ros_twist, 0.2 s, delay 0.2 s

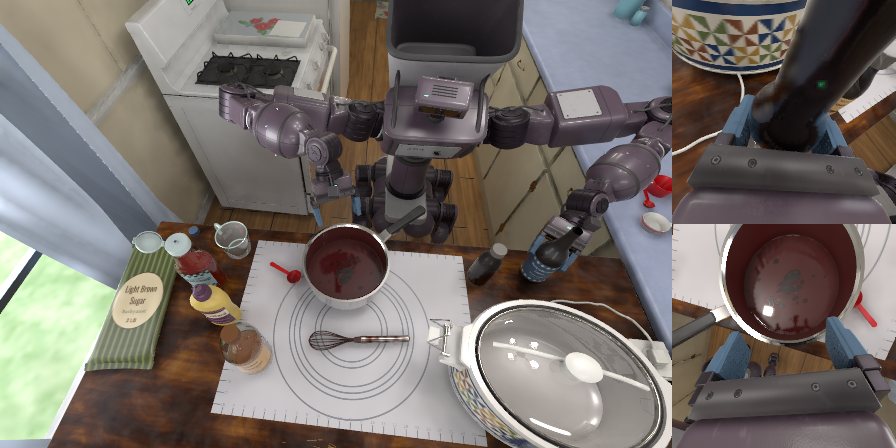R 586 -262 188, 50 23 -84, 42 -91 0, 94. L 629 285 123, 73 -51 -45, -57 -82 -1, 67. Camera 1063 -200 861, -55 -8 -83, -11 99 -2

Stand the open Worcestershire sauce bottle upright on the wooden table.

right_twist: {linear: {x: 0.000, y: 0.000, z: 0.000}, angular: {x: 0.00, y: 0.00, z: 0.00}}
right_gripper: {position: 0.094}
left_twist: {linear: {x: 0.001, y: 0.002, z: -0.042}, angular: {x: 0.00, y: 0.00, z: 0.00}}
left_gripper: {position: 0.057}
